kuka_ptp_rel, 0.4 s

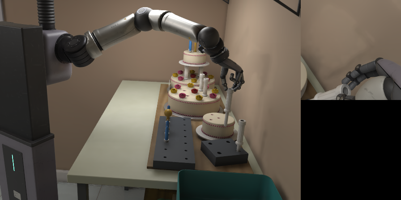R joints 129 38 -91 70 87 -60 -65, 245 -713 241, 0 0 -100, 62 -79 0, 16, tips 13 26 104, 20 54 105, 5 56 105, -8 35 47. Torso joints 774. Base. Camera -800 -1043 547, 80 51 -32, 54 -84 3

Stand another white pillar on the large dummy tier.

PTP_REL {A1 0.29, A2 -12.69, A3 3.43, A4 9.61, A5 0.13, A6 -4.34, A7 -7.43}
GRIP(0.5)
